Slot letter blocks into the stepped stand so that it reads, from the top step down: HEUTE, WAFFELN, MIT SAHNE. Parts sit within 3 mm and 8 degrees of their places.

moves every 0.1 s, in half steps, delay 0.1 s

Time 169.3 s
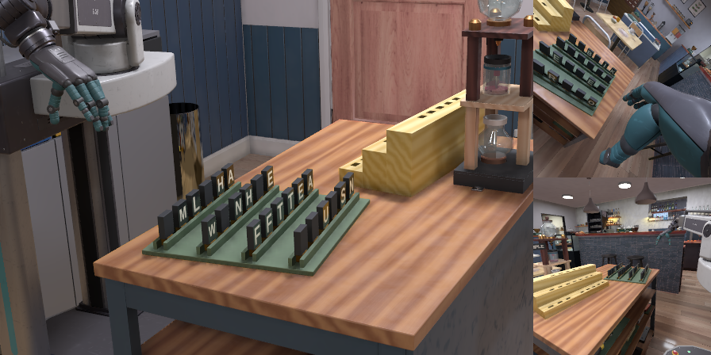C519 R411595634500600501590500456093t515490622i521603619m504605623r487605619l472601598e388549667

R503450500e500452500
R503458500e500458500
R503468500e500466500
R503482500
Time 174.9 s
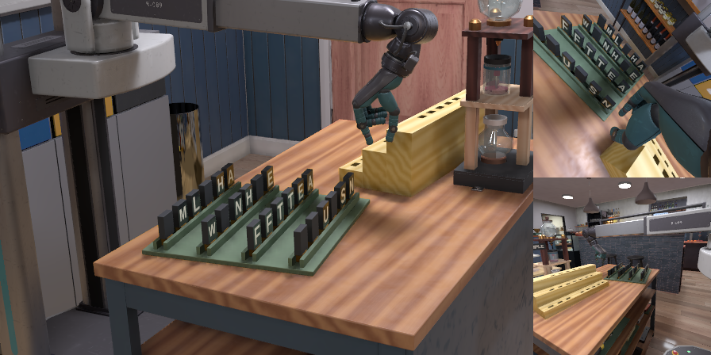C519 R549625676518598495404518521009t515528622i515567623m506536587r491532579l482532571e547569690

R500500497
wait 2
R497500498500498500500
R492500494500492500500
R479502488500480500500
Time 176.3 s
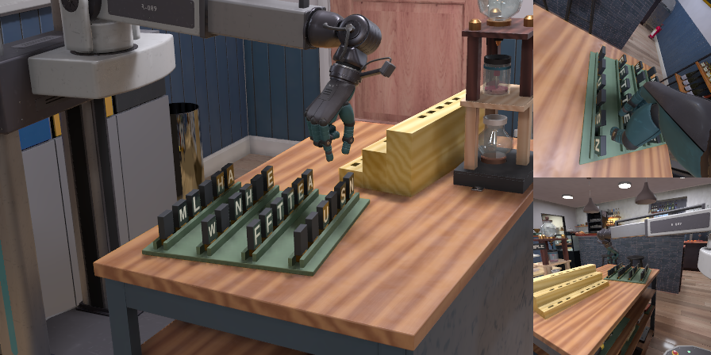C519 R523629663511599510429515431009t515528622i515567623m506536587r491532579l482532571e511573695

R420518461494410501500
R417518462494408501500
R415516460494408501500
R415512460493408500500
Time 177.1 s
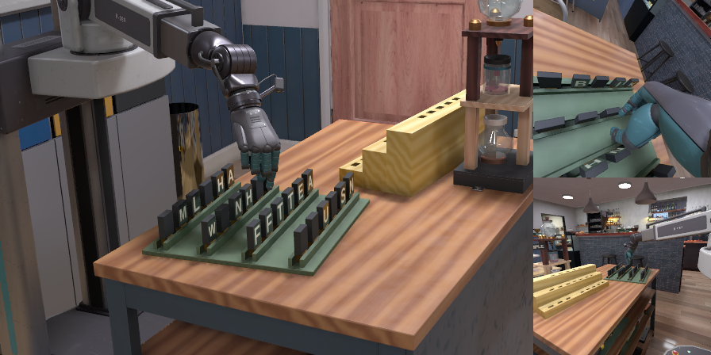C519 R487635646495600508552510415009t515528622i515567623m506536587r491532579l482532571e456578683

R426502466495420497500
R440500470497434498500
R459500479498452499500
R478500487500470500500
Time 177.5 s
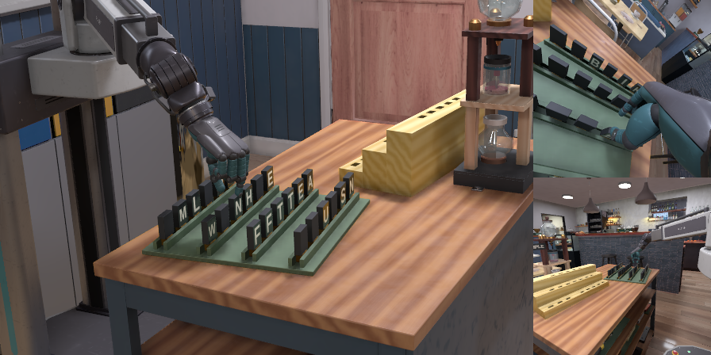C519 R473635639495600503588506453009t515528622i515567623m506536587r491532579l482532571e440579670

R490502493500486500500
R497502498
hold
hold
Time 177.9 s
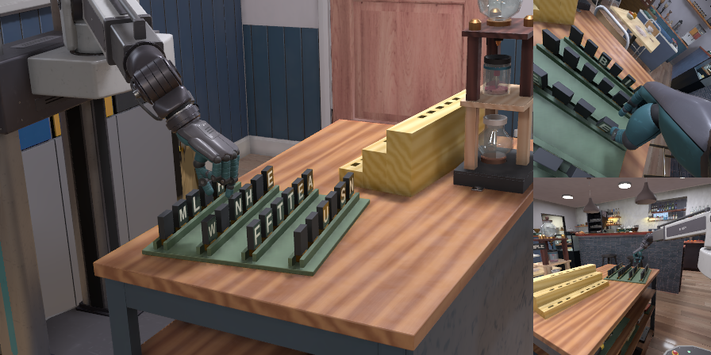C519 R470635638495600502592505462009t515528622i515567623m506536587r491532579l482532571e438579667

hold
hold
hold
R504500501
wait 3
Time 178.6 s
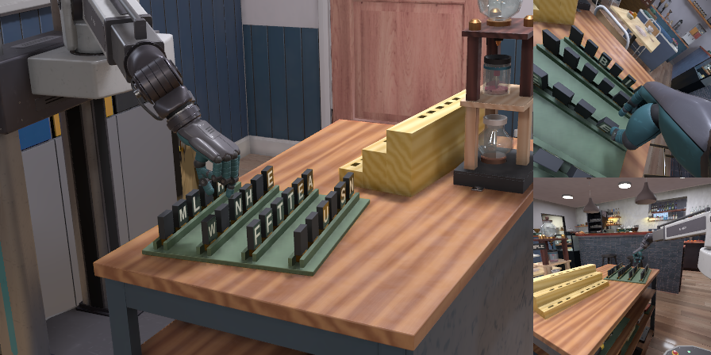C519 R471635638495600502592506462009t515528622i515567623m506536587r491532579l482532571e439579668

R502508501500498500500
R502518501t500503500
R500532500t500506500i500497500
R500540500
R501534498t499506500i500497500
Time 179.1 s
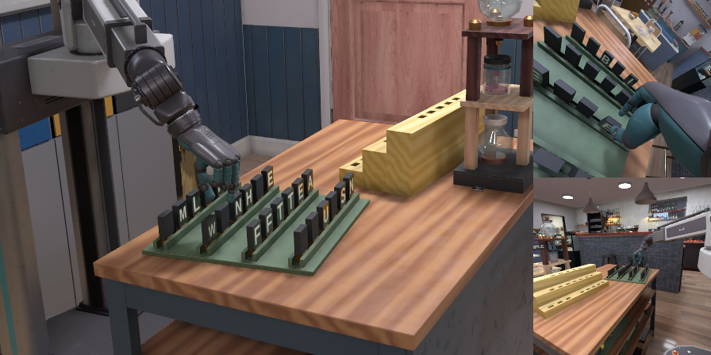C519 R471640638495600502593505463005t515531622i515566623m506536587r491532579l482532571e438584667

R503524500t500505500i501496500
R502512501t500504499i501495499
Rt500505499i501495499
Rt500502499i500498500
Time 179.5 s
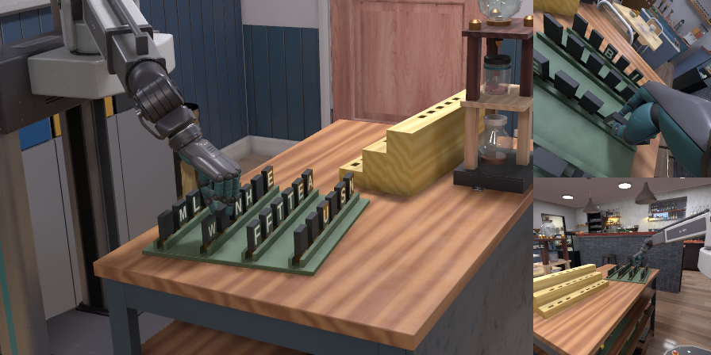C519 R471644638495600502593505463000t515536622i516562622m506536587r491532579l482532571e438587667

R501500498t501508497i501493499m501499498r500499497l501500498
Rt502513495i502487497m501498496r500499496l502499496
Rt501514494i502485496m501498496r500499496
Rt501516494i502485496m500498496r500499496l502499496
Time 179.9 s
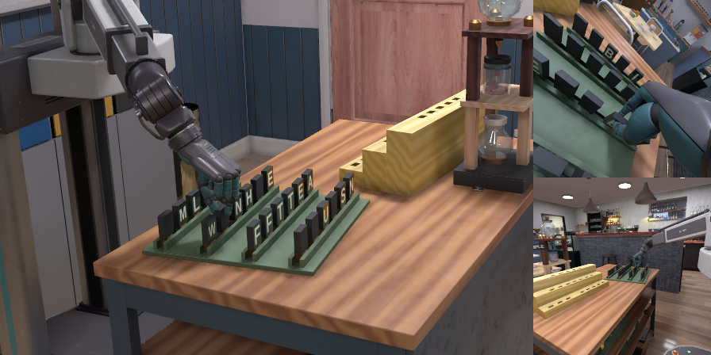C519 R471644638495600502593505463000t515537622i516560622m507535584r491531576l482531568e438587667

Rm500498496r500499496l502499496
Rt502516494m500498496r500499496l501499496
Rm500499496r500499496l501499496
Ri502487496m500499496r500499496l501500497
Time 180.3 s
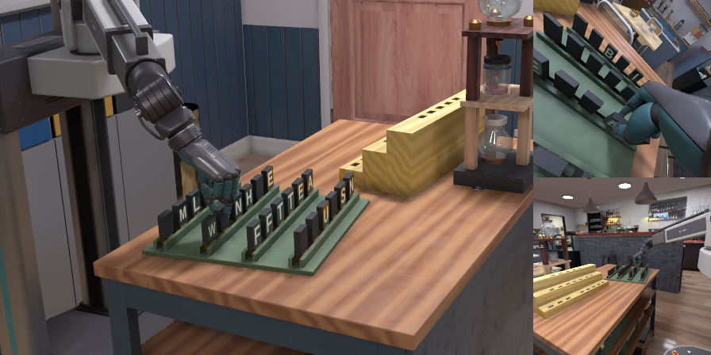C519 R471644638495600502593505463000t515537622i516559622m507533580r491530572l483530563e438587667

Rm500499496r500499496
Rm500499496r500499496l501501498
R502492501m500499496r500499496
R502478501
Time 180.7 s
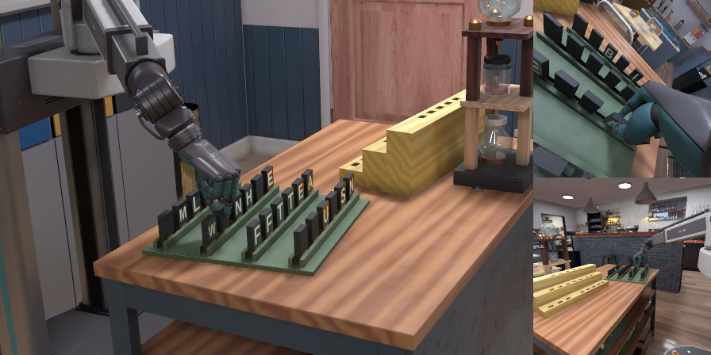C519 R471644638495600502593505463000t515537622i516559622m507532576r492529568l484530559e438586667

R503450502m500500497r500500496l500501499
R508428506
R522420520500502500500
R539428539500504500500m500501498r500500497
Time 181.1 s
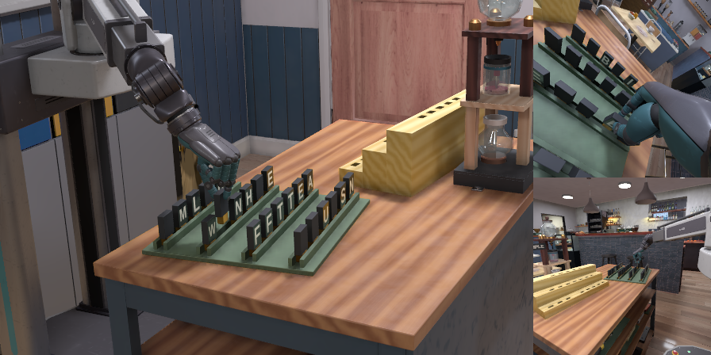C519 R472632639495600502593505463000t515537622i516559622m507532572r492529566l483531557e440575670

R559452563500506500500
R576478580501508498500
R588494591500510497500
R590500595500510497500
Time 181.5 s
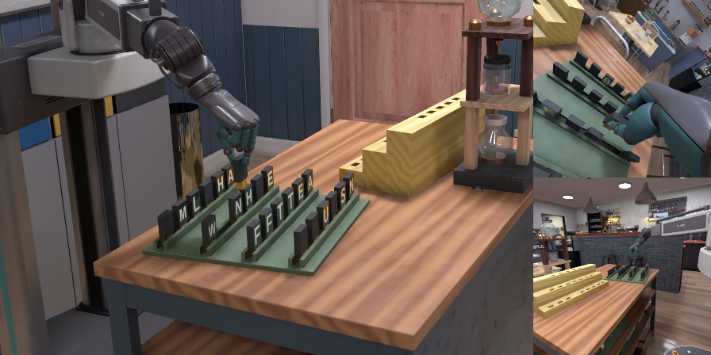C519 R485624654496600502591505458000t515537622i516559622m507533571r492528565l483531557e451570686

R592500599500508497500
R592500599500508497500
R594502600500510497500
R593502597500510497500
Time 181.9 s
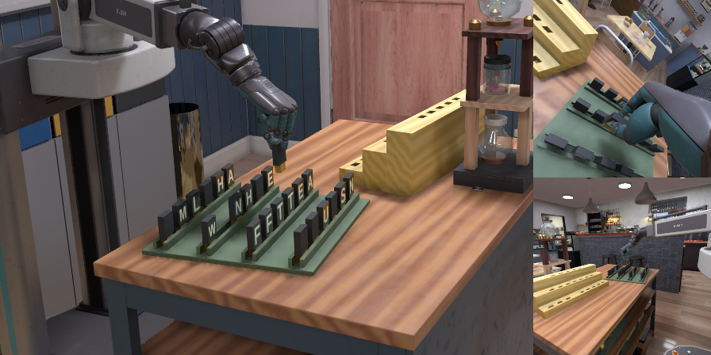C519 R504624675497600501587503452000t515537622i516559622m507533571r492528565l483531557e466570706

R592500596500510497500
R592500596500510497500
R592500599500510497500
R590500595500508497500
